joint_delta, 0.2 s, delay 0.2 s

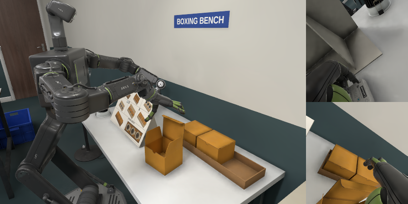R joints 82 59 -87 117 57 -57 48, 503 -189 212, 7 5 -100, 95 31 8, 96, tips 15 -37 106, 21 130 107, 4 130 108, -12 131 104, -30 123 86. L joints 73 43 -102 63 117 -88 -137, 425 308 19, 0 0 -100, 87 49 0, 31, tips 15 -14 125, 15 -76 125, 6 -43 73, -10 -40 65, -21 -39 59. Torso joints 450. Base. Camera 439 -1030 613, 2 93 -36, 100 -3 -3

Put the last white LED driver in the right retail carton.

Rt500500499i500501500m500499500r500500500l499502498 L504505501510500498506483t501477496i502522496m500500496r500500496l502500495 B500500500
